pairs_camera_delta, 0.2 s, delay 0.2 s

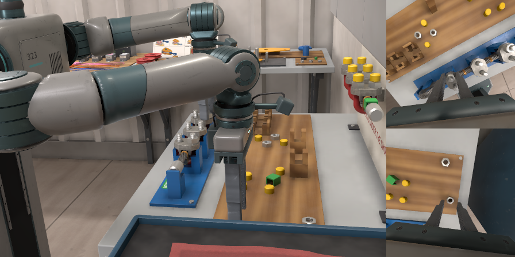R 80 147 801, 6 94 33, -25 33 -91, 40. L 42 -42 1215, 6 94 32, -53 30 -79, 32. Camera 447, -6 -94 -33

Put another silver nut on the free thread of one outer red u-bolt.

R: position x=+0 y=+0 z=+0 rotation rx=+0.1 ry=+0.1 rz=+0.0 | L: position x=-1 y=+0 z=+2 rotation rx=-0.7 ry=-12.2 rz=-4.3 grip=-32
